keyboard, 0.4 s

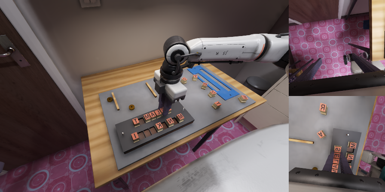R 81 403 294, -1 100 -3, 41 -3 -91, 23. L -418 320 34, 0 100 0, 90 0 43, 128. Base. Head -25 47. Camera 460, 0 73 68, 100 0 0

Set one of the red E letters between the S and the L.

R> a1 f2 s2 i1 l1 x23
